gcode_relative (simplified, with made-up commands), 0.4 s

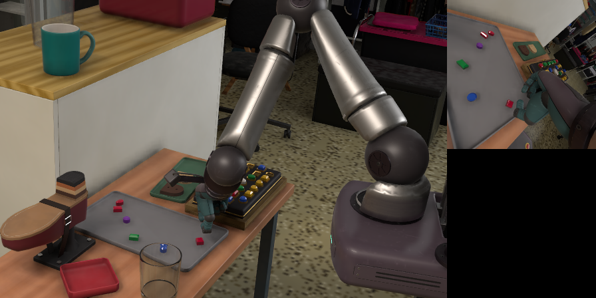R 427 -76 816, 0 -2 -100, 36 -93 2, 9, tips 18 30 106, 18 64 108, 6 44 74, -10 40 66, -22 39 59. Camera 209 1179 1584, 14 -90 -41, -98 -18 8

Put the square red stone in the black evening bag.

G91 G1 X1.7 Y9.2 Z-5.4 A0.3 B0.1 C1.5 S9.0
